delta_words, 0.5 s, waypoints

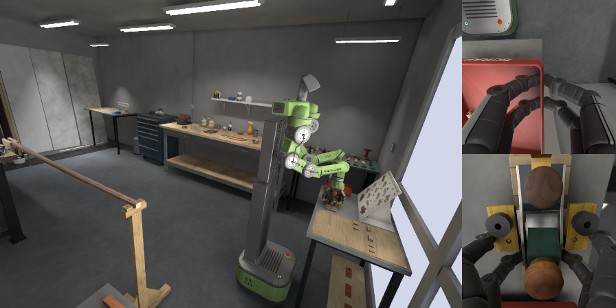R 823 731 1331, 0 100 2, -87 -1 49, 115, tips 18 -61 145, 18 70 146, -18 34 146, -18 -27 146. L 937 718 1602, 0 100 0, 54 0 84, 0, tips 18 10 144, 18 -2 143, -18 0 143, -18 12 144. Base. Camera 766, 3 32 95, 100 -8 0

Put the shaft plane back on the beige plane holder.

R down 4 near 1 tipaway 0 close 15t500544497i501434496m500448474r501544476 L down 25 near 2 tipaway 0t500476487i500537469m499537466r501461473 B500500500
